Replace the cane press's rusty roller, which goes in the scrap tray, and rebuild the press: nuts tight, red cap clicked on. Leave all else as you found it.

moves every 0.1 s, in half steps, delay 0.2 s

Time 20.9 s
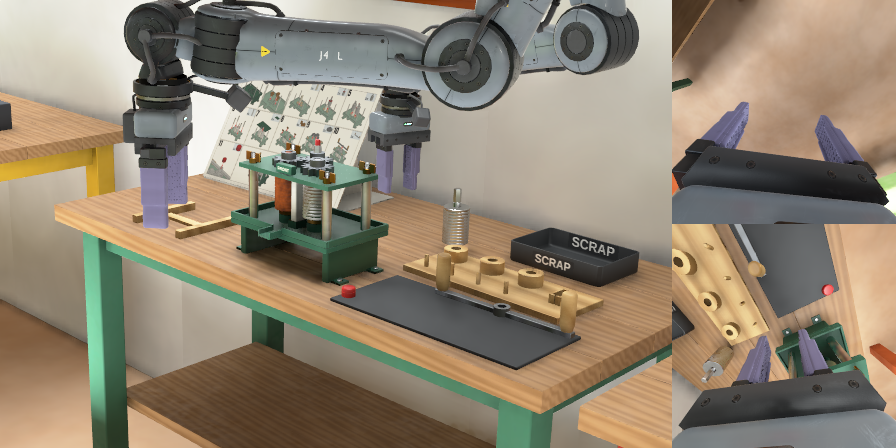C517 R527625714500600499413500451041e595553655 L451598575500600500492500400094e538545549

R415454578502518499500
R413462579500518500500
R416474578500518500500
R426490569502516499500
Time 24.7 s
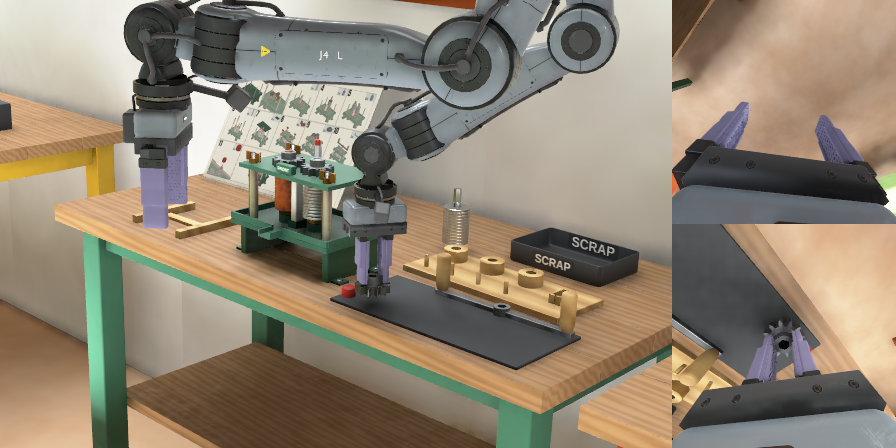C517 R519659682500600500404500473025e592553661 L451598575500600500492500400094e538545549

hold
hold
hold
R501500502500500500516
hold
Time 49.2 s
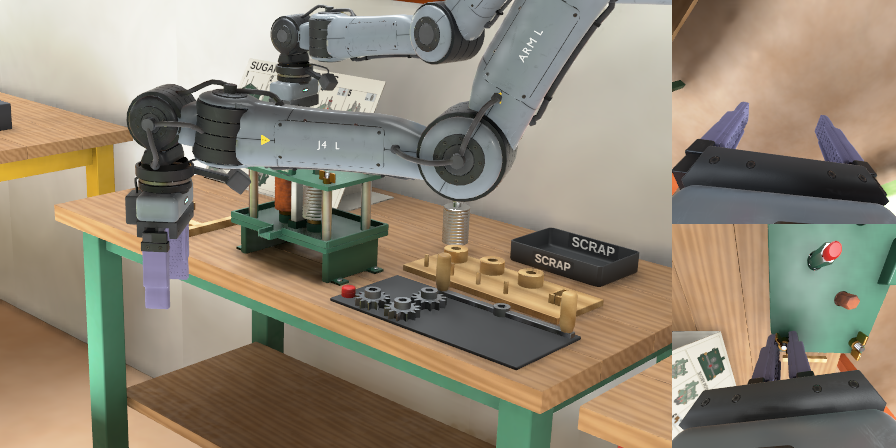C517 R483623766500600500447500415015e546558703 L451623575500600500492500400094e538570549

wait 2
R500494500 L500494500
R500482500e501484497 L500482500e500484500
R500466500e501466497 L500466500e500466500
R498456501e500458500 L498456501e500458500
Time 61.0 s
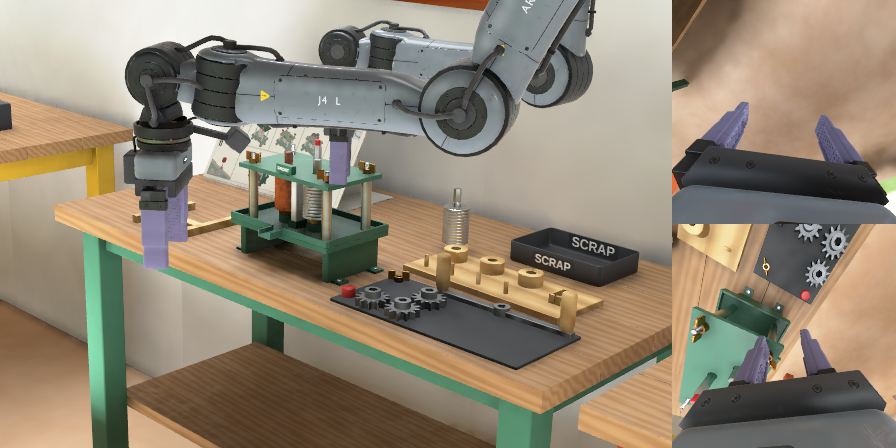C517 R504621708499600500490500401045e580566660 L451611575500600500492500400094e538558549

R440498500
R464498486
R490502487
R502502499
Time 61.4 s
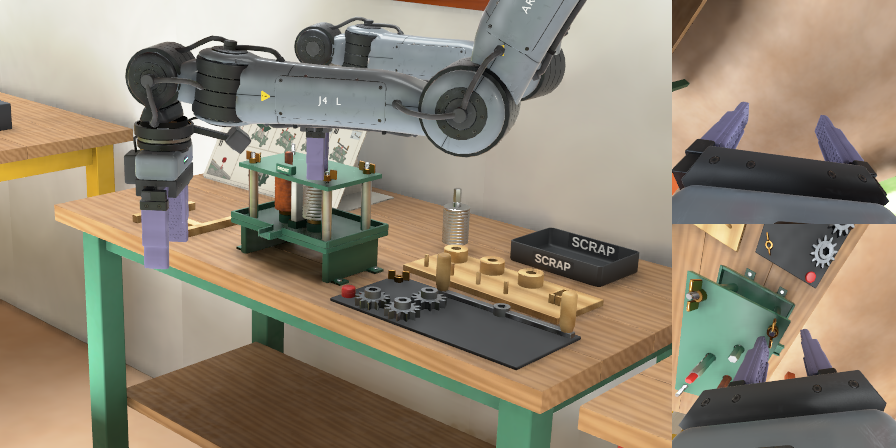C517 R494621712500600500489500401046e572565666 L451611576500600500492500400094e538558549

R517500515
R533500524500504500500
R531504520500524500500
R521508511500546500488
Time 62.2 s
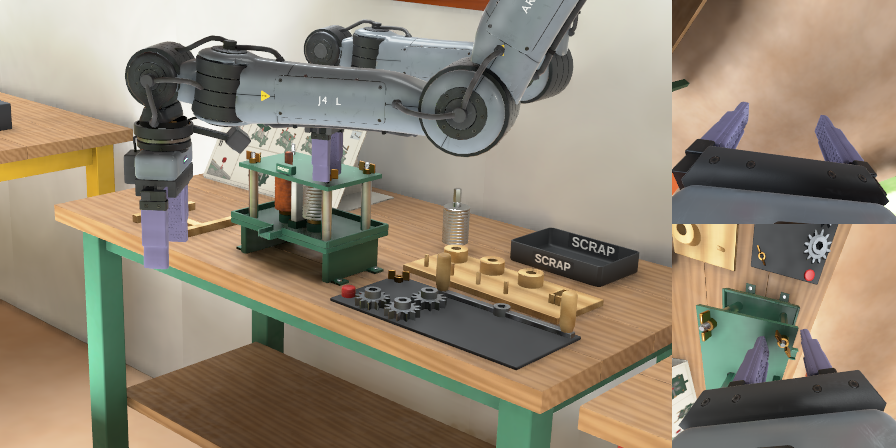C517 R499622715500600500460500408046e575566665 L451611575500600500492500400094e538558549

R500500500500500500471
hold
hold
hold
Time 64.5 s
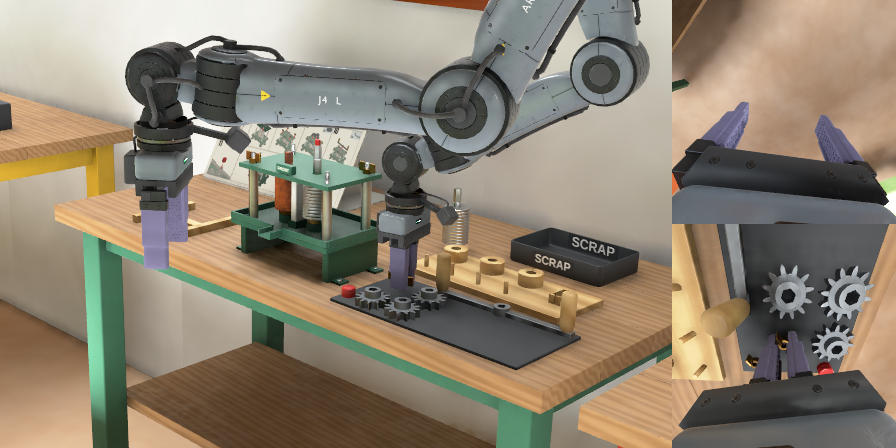C517 R532665693500600500447500415014e601564657 L451611575500600500492500400094e538558549

hold
R499502498500500500518
hold
hold
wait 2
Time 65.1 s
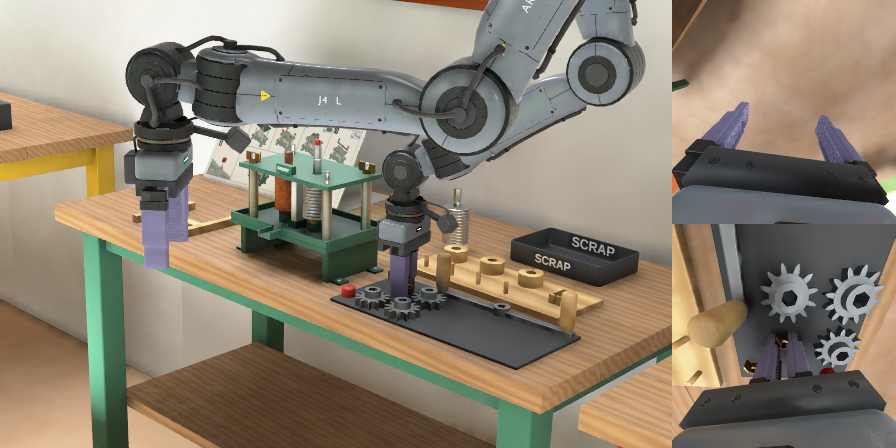C517 R532667694500600500447500415014e600564657 L451611576500600500492500400094e538558549

hold
hold
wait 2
R501482502
R497462503500500500514
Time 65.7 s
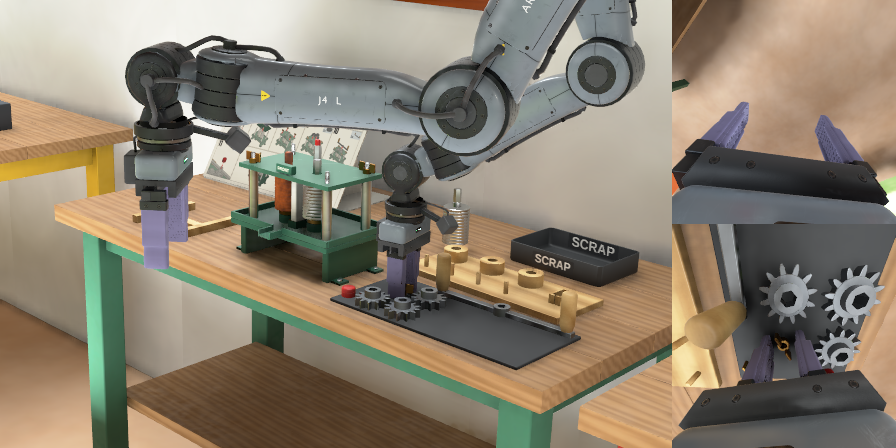C517 R532667693500600500447500415032e600564657 L451611575500600500492500400094e538558549

R485438512500498500500
R471418524500494500500
R456404536500490500500
R448398544499490498500
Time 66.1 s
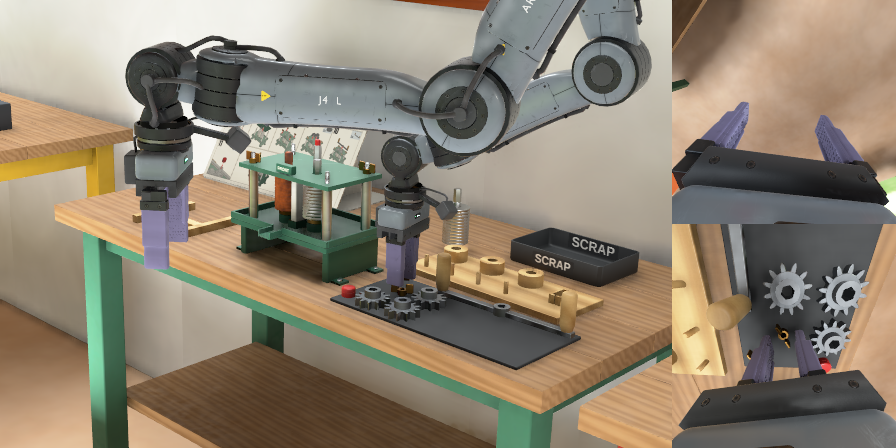C517 R530659694500600500448500415036e602564656 L451611575500600500492500400094e538558549

R443394546499490498500
R442394548500488500500
R439402552500486500500
R432414557499486498500
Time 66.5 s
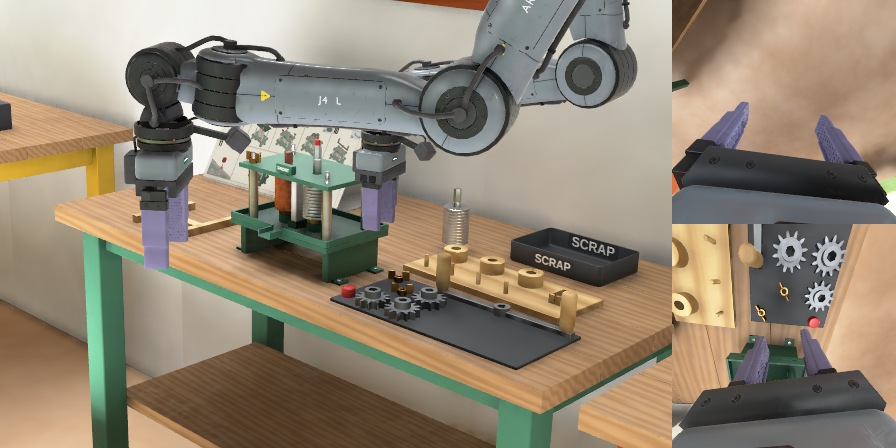C517 R520636703500600500454500411046e594565656 L451611575500600500492500400094e538558549

R417438569500484500500
R406466577500482500500
R403486581500480500500
R401494581500480500500
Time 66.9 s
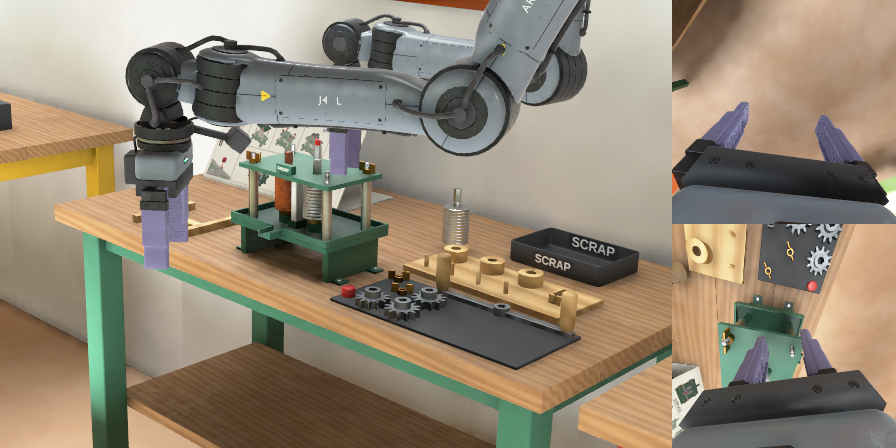C517 R504618716499600500465500407046e576566663 L451611575500600500492500400094e538558549

R401498581500480500500
R401500581503480501500
R409508574503482501500
R423516562501484502500
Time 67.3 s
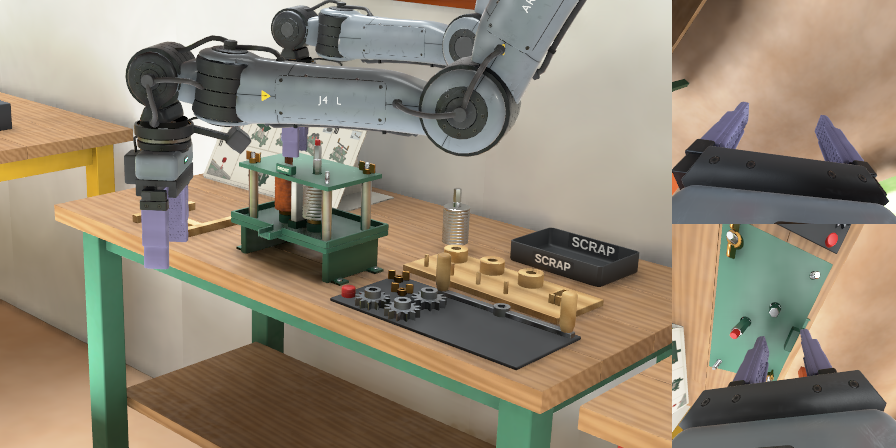C517 R482616734500600499479499402046e555558682 L451611575500600500492500400094e538558549

R453524540501490502500
R483532517
R498526501
R499510498
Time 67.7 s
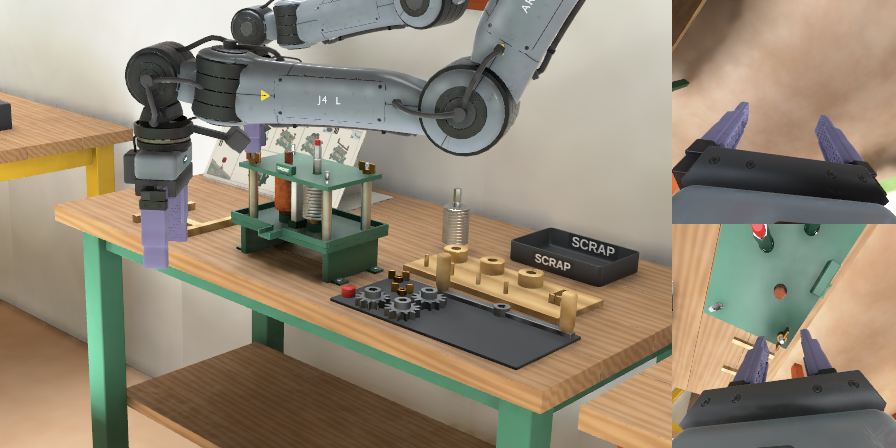C517 R466619748500600500491500400046e538542699 L451611576500600500492500400094e538558549

hold
hold
R484502491
R467502481
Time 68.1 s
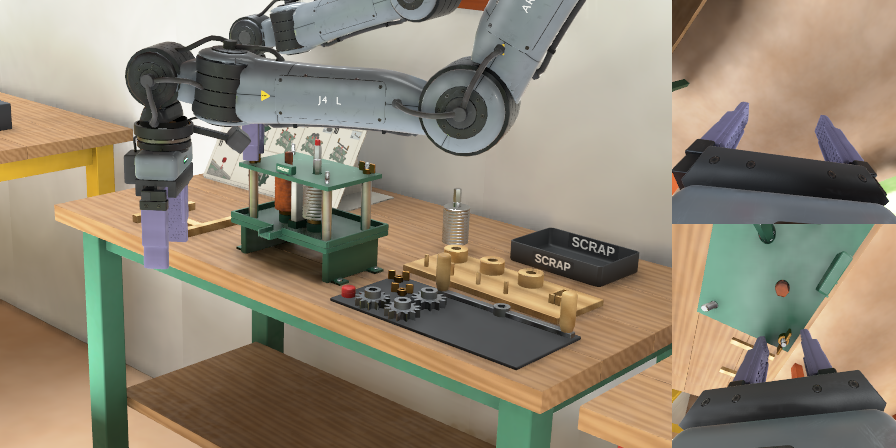C517 R465622748500600500491500400046e537541700 L451611575500600500492500400094e538558549

R461498472
R472500466
R490500459
R514500458
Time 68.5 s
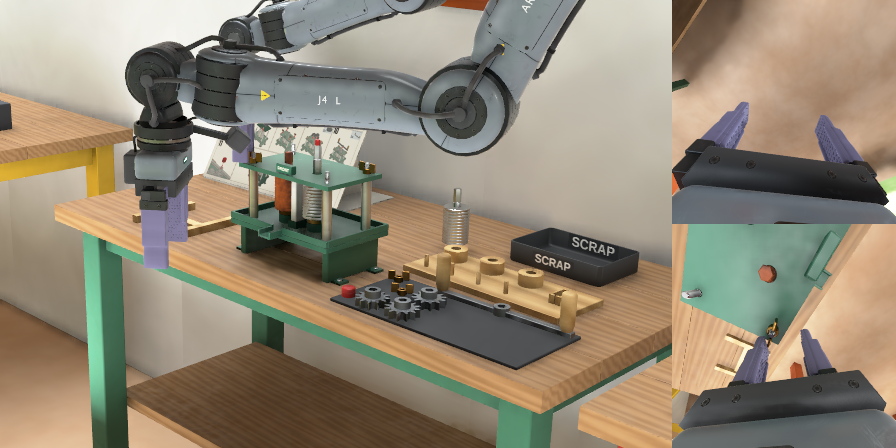C517 R460622745500600500490500400046e532537700 L451611576500600500492500400094e538558549

R543502468
R566504487
R562504510
R542502531
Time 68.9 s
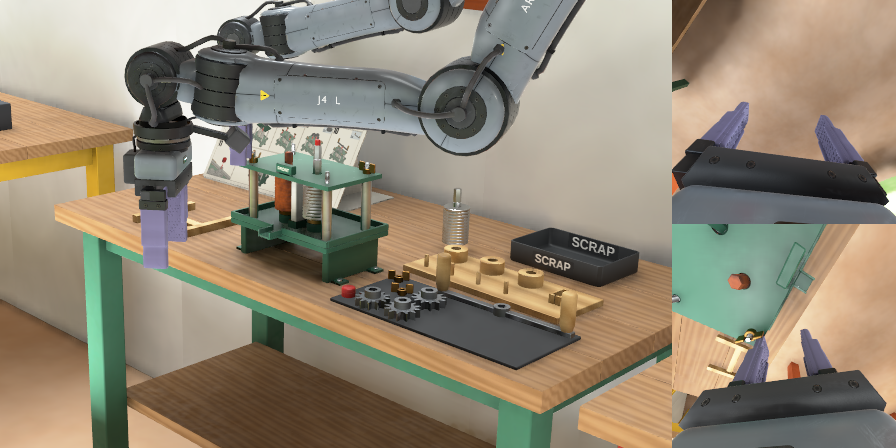C517 R462622737499600501491501400046e539546693 L451611575500600500492500400094e538558549

R510498541
R486498542499500498500
R457498532
R432496513
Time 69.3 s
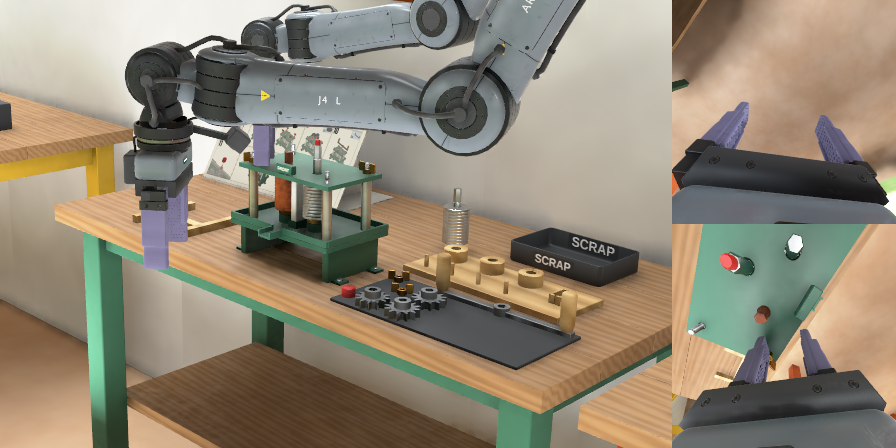C517 R470622741499600500491500400045e544549693 L451611575500600500492500400094e538558549

R441494491
R466496473
R496504461
R514502458
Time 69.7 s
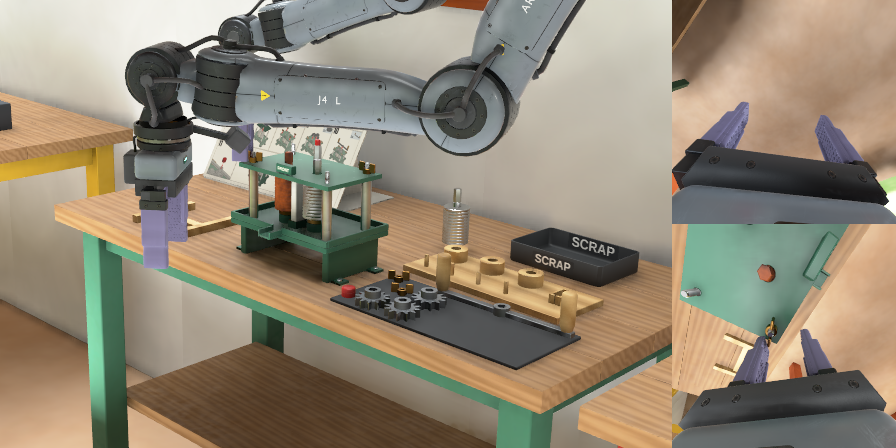C517 R459621744500600500491500400046e532537700 L451611576500600500492500400094e538558549

R543504468
R567504485
R566504509
R541502529
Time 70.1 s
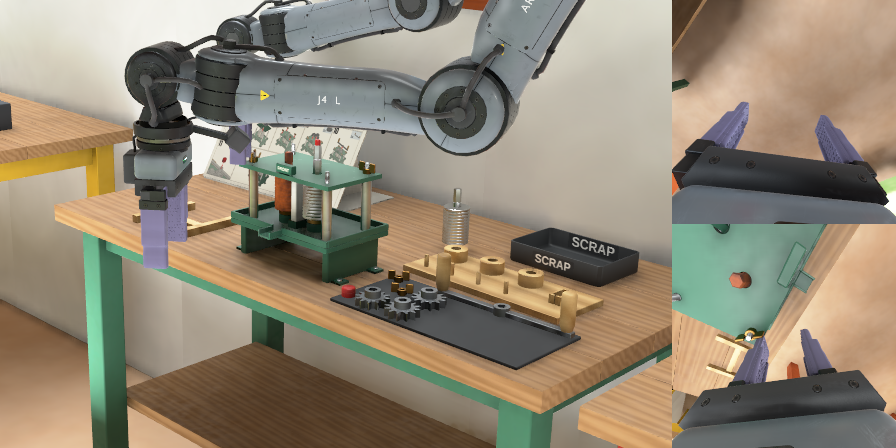C517 R462621737499600500492500400046e538546694 L451611575500600500492500400094e538558549

R510498541
R486498542
R458498531
R435496515
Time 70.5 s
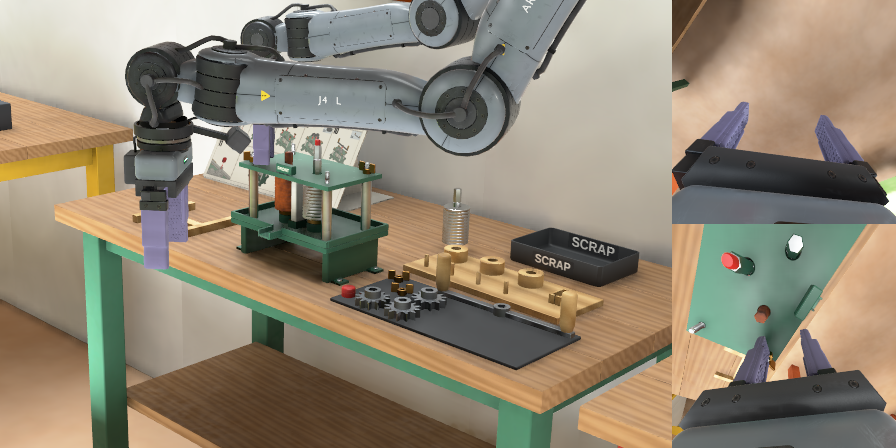C517 R470622741500600499492499400045e544549693 L451611575500600500492500400094e538558549

R439494492
R463496471
R495504459
R516504459
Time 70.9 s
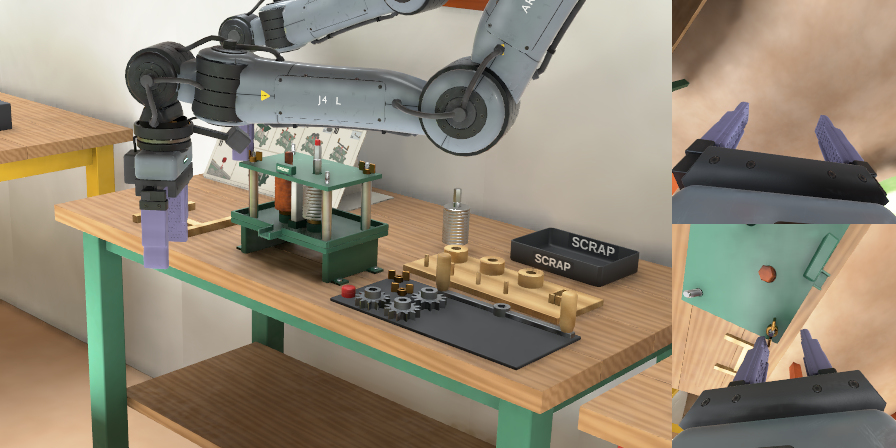C517 R459621745500600500491500400046e532537700 L451611576500600500492500400094e538558549

R543504468
R567502485
R564502510
R542502531
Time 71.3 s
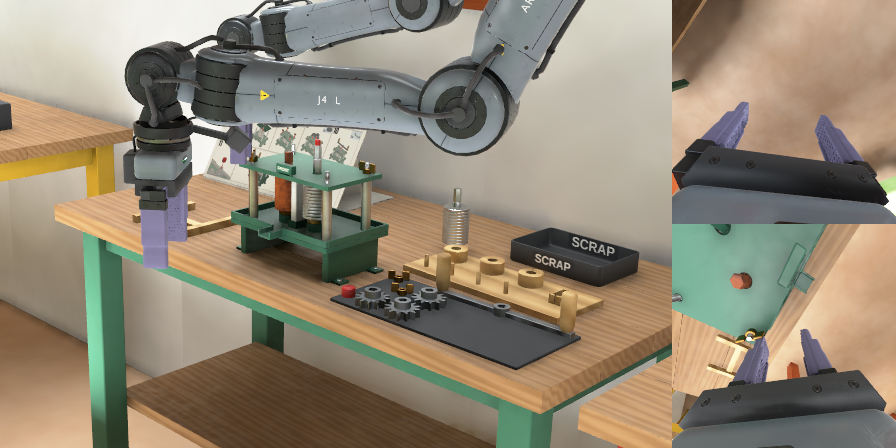C517 R462621737499600500492500400046e538546694 L451611575500600500492500400094e538558549

R510498541
R486500542
R458500531
R434494513
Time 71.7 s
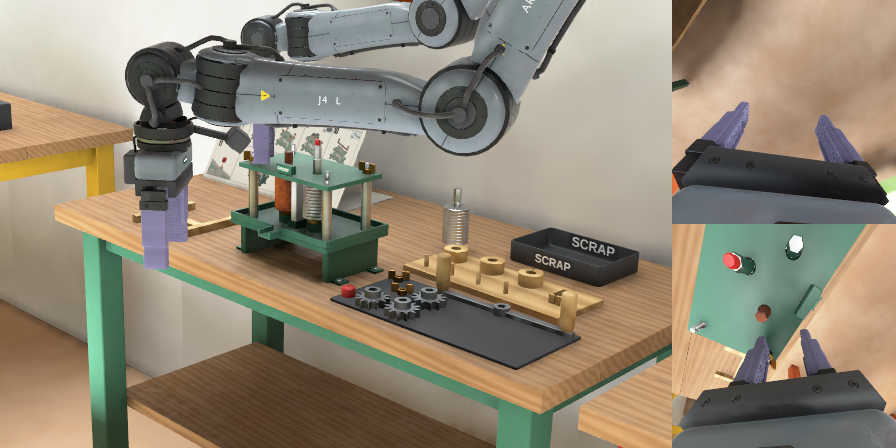C517 R470621741500600499492499400045e544549693 L451611575500600500492500400094e538558549

R441494491
R464496473
R495502459
R514502458
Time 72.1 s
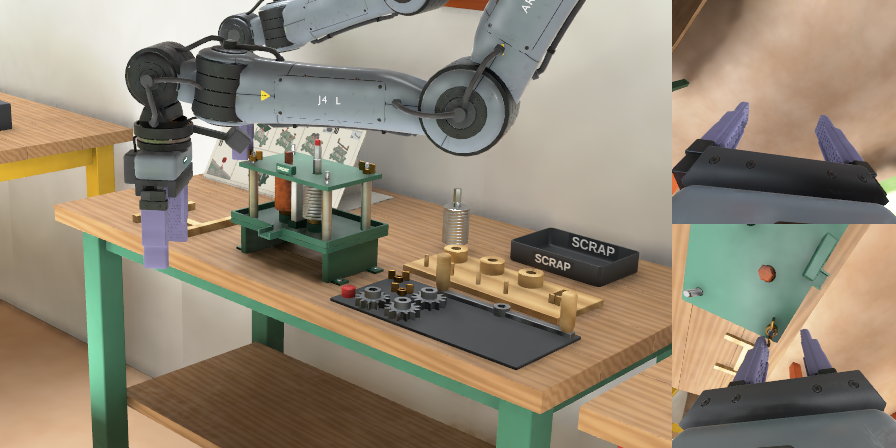C517 R461621745500600500491500400046e532537699 L451611576500600500492500400094e538558549

R543504468
R567504485
R564504510
R542502531
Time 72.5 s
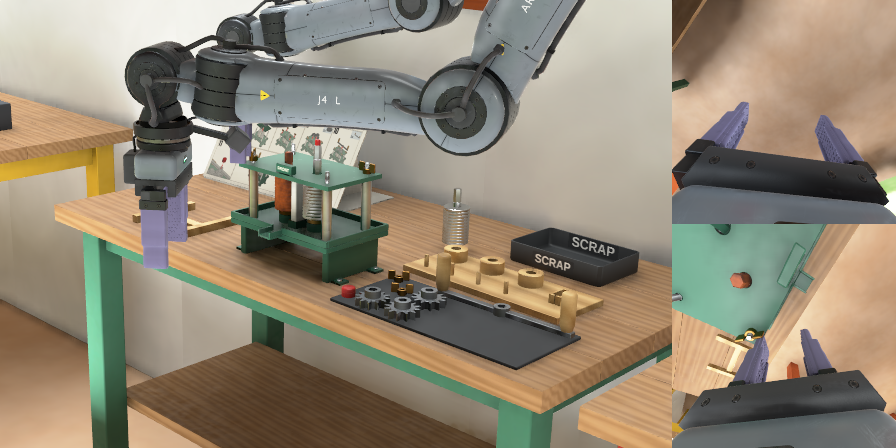C517 R462621737499600500492500400046e538546693 L451611575500600500492500400094e538558549

R510496541
R486498542
R458498531
R433496515
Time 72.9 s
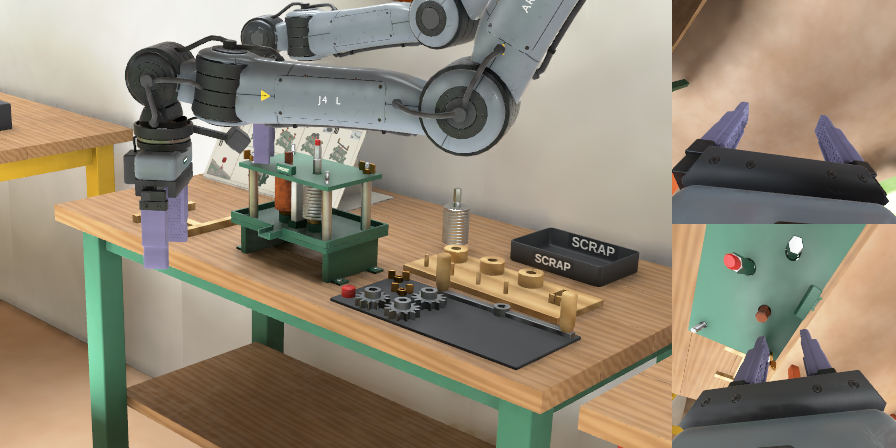C517 R470621741500600499492499400045e544549693 L451611575500600500492500400094e538558549

R444496498
R469498486
R492504486
R499500498
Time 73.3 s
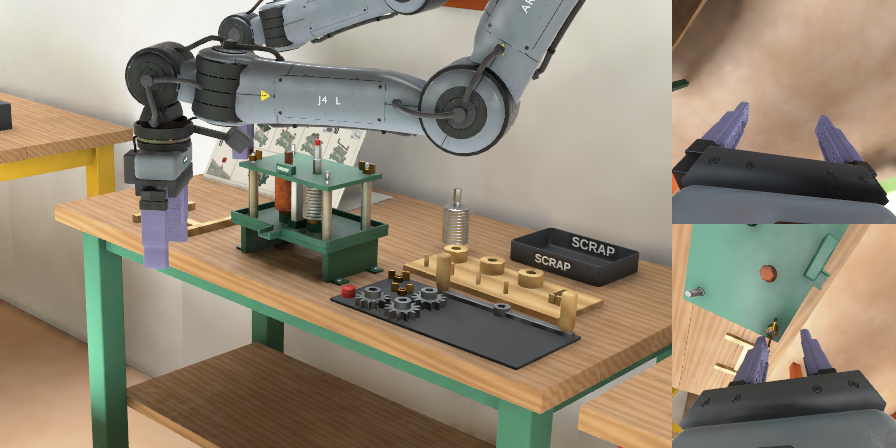C517 R461621745500600500491500400046e532537700 L451611576500600500492500400094e538558549

R517498515
R532500526500504500500
R534506521500526500500
R522508513500548500488
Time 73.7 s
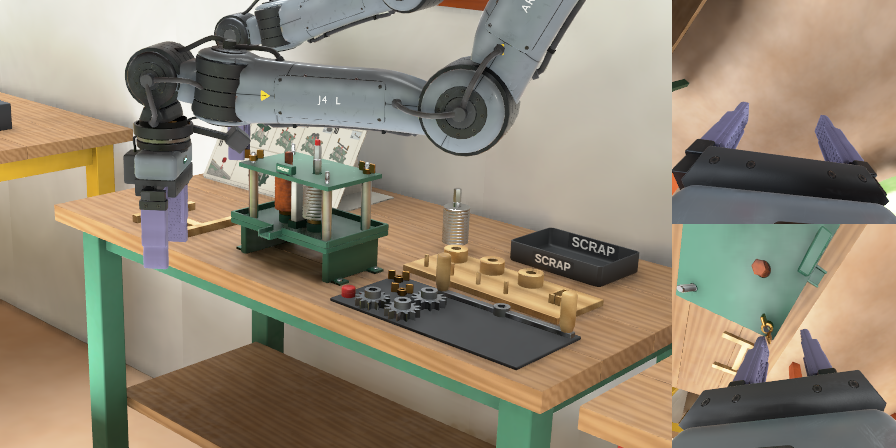C517 R460621745500600500491500400046e533538700 L451611575500600500492500400094e538558549

R510510505500556500500
R503510501500554500460
R500506500500534500460
R500502500500512500460
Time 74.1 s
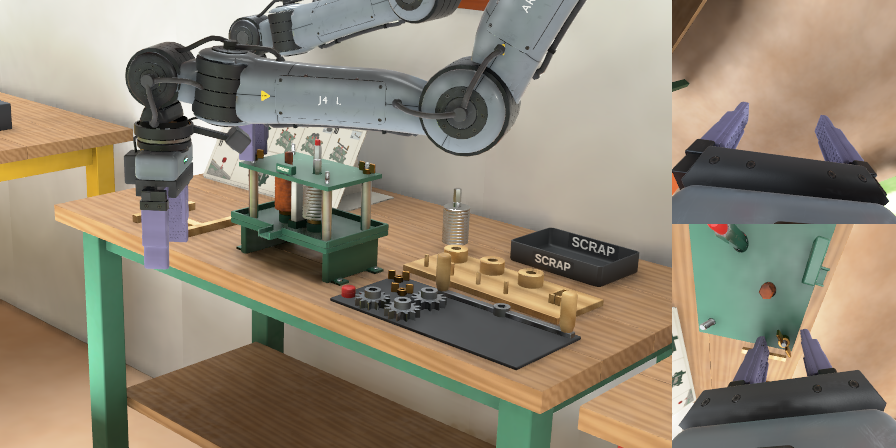C517 R465622748500600500462500408046e536541698 L451611575500600500492500400094e538558549

R500500500502502499473
hold
R500500500500498500500
hold
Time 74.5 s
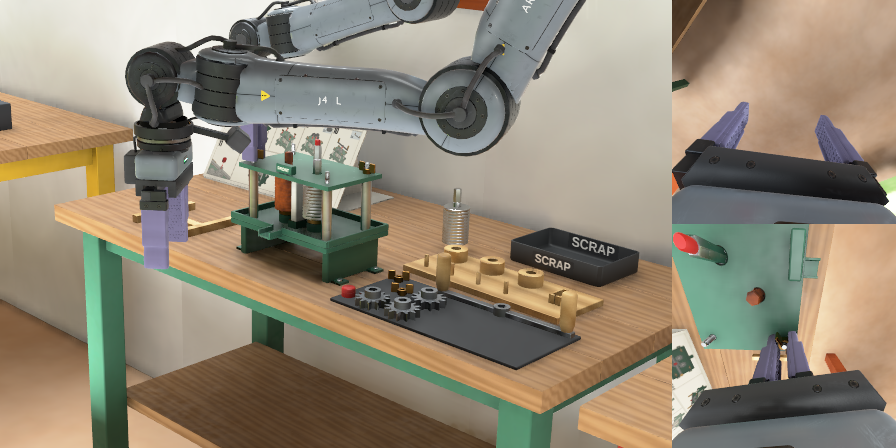C517 R465623748500600500448500415014e536541698 L451611576500600500492500400094e538558549

hold
hold
R500478500
R505460496
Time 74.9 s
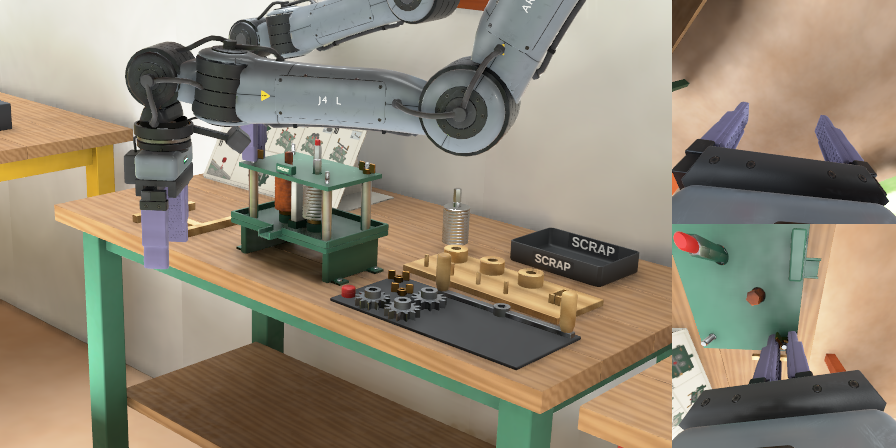C517 R465623748500600500449500414014e536541698 L451611575500600500492500400094e538558549

R530462473
R558472452
R582484434
R594494427
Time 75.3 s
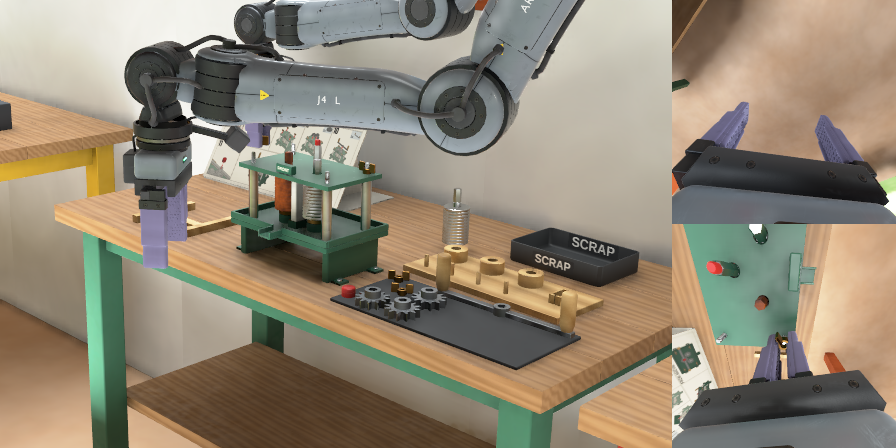C517 R470616744499600500448500414014e541547694 L451611576500600500492500400094e538558549

R598500421
R600502420
R600508420
R598518421
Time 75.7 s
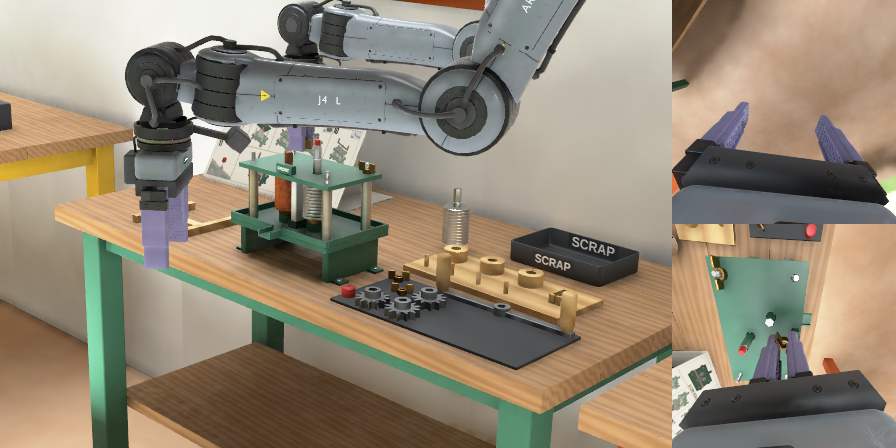C517 R490614728499600501449500414014e561561677 L451611575500600500492500400094e538558549

R590544428
R577572438
R565590447
R558600452
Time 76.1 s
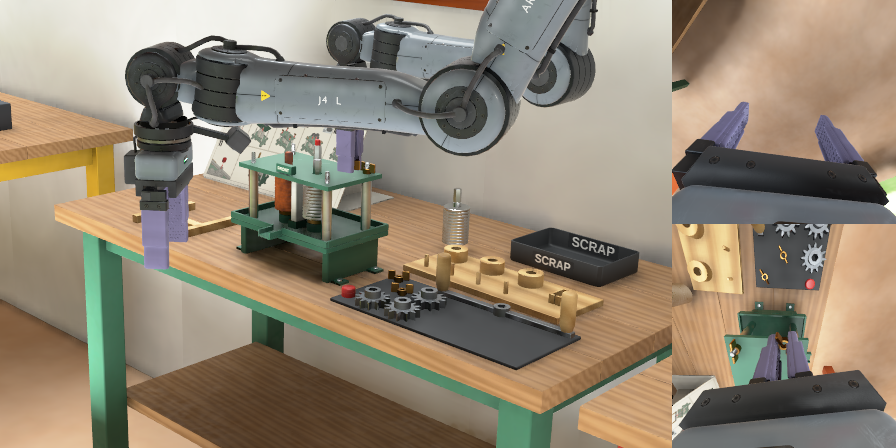C517 R511621712500600500449500414014e582566661 L451611575500600500492500400094e538558549

R548608462
R533614474e515498494
R516612487
R502606495
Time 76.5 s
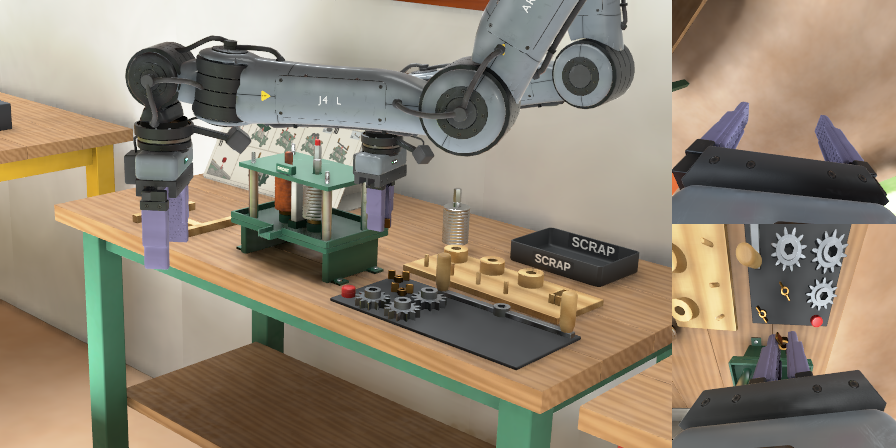C517 R523644703500600500448500414014e595565655 L451611575500600500492500400094e538558549

R501582502
R500552500
R500526500
hold
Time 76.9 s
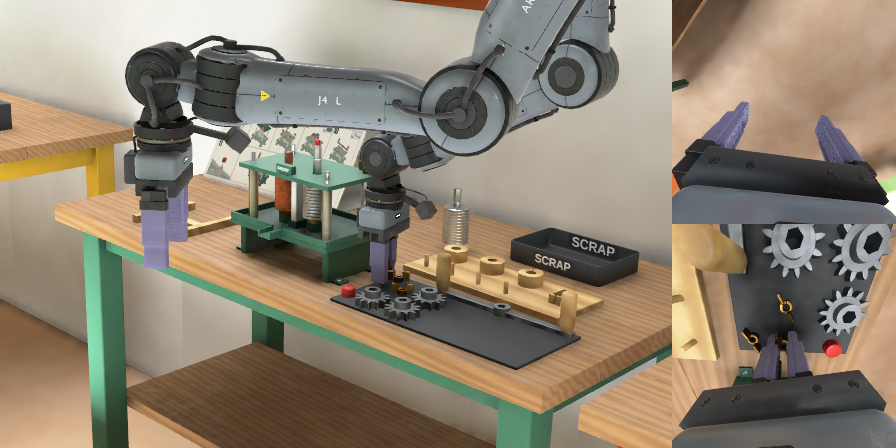C517 R524665702500600500448500414014e590566658 L451611575500600500492500400094e538558549

hold
R500502500500500500518
hold
hold
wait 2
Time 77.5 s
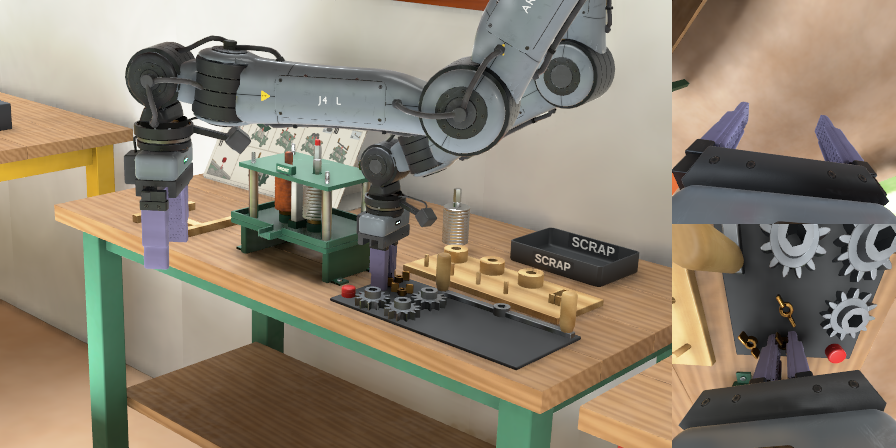C517 R524667702500600500449500414014e589566659 L451611575500600500492500400094e538558549

hold
hold
hold
R500478500
R500450500
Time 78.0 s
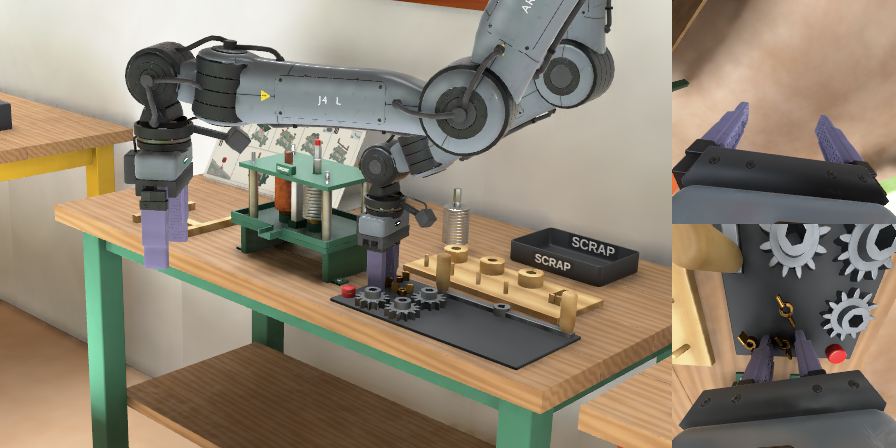C517 R524667702500600500449500414032e589566659 L451611575500600500492500400094e538558549

R500418500
R500394504500498500514
R493392526500490500500
R489398549500480500500
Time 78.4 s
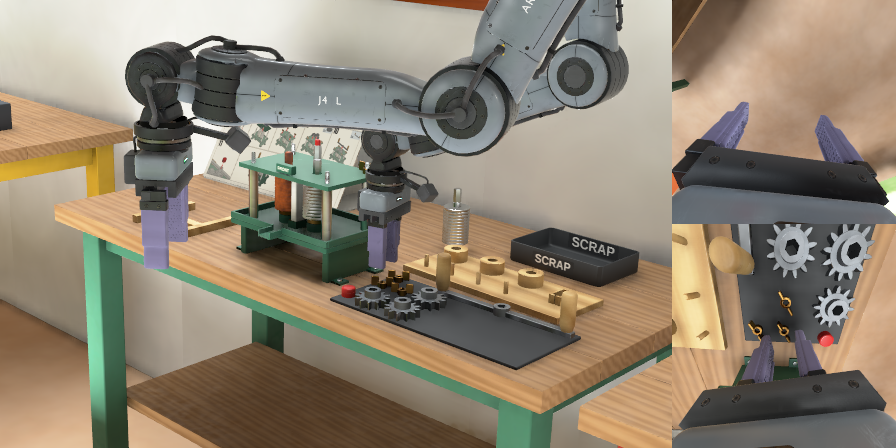C517 R524653702500600500449500414032e593565656 L451611575500600500492500400094e538558549

R485396562500476500500
R486396563499476498500
R484404569499472498500
R483418577500468500500
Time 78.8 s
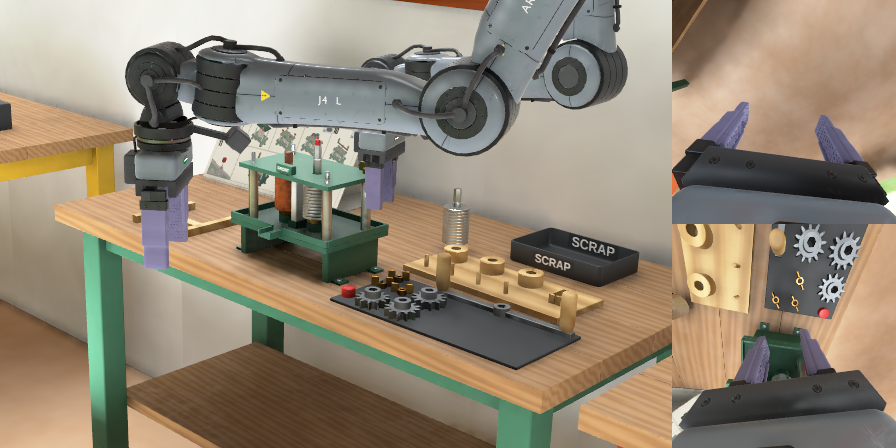C517 R521630712499600500462500408046e592565654 L451611575500600500492500400094e538558549

R482462580500468500500
R484506575500470500500
R490528547500482500500
R498530516500494500500
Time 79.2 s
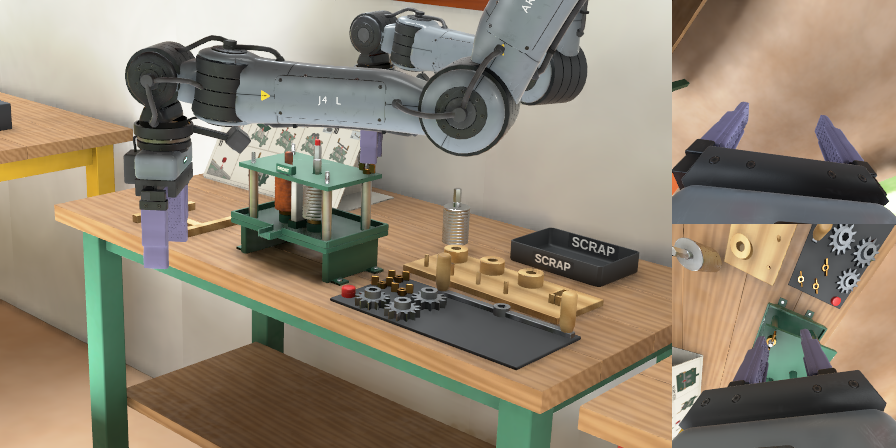C517 R518617729500600500485500401046e579566660 L451611576500600500492500400094e538558549

R500520500
R501506497502500499500
hold
hold
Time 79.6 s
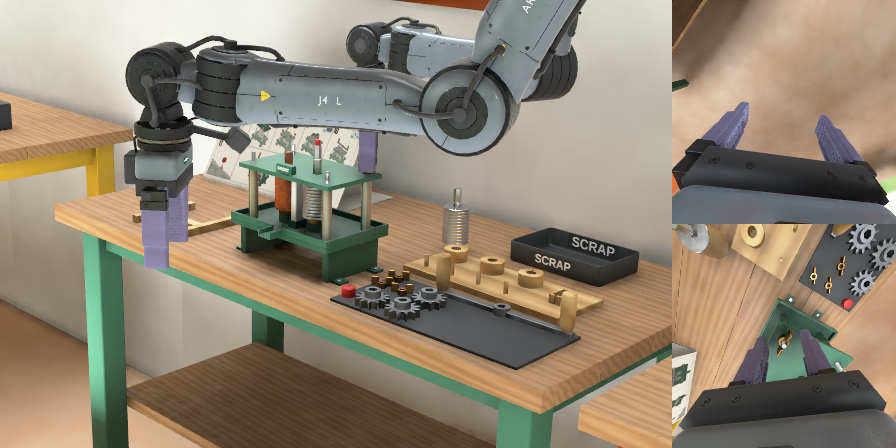C517 R517622733500600499490499400046e576566666 L451611575500600500492500400094e538558549

R482500492
R465500481
R462498474
R472498468
